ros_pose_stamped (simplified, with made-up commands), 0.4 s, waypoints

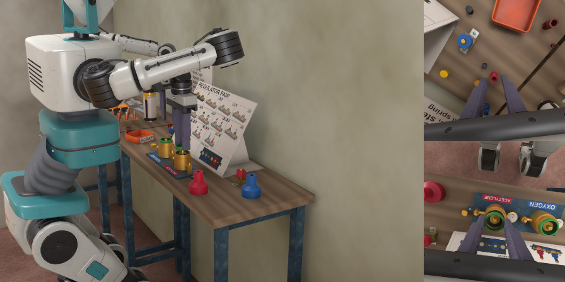R 346 -68 92, 0 -1 -100, 2 100 -1, 42. L 491 338 55, 0 0 -100, -69 72 0, 32. Base. Camera -354 -1478 629, 47 82 -32, 87 -50 0
right_pose: {position: {x: 0.3456, y: -0.0682, z: 0.0924}, orientation: {x: 0.010, y: 1.000, z: -0.004, w: 0.000}}
right_gripper: {position: 0.0415}
left_pose: {position: {x: 0.4915, y: 0.3383, z: 0.0554}, orientation: {x: -0.371, y: 0.928, z: 0.001, w: 0.002}}
left_gripper: {position: 0.0323}
base: {forward: 0.0000, left: 0.0000, turn_left: 0.000}

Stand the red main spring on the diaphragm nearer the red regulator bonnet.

right_pose: {position: {x: 0.3451, y: -0.0667, z: 0.0850}, orientation: {x: 0.009, y: 1.000, z: 0.001, w: 0.001}}
right_gripper: {position: 0.0386}
left_pose: {position: {x: 0.4914, y: 0.3380, z: 0.0557}, orientation: {x: -0.371, y: 0.928, z: 0.001, w: 0.002}}
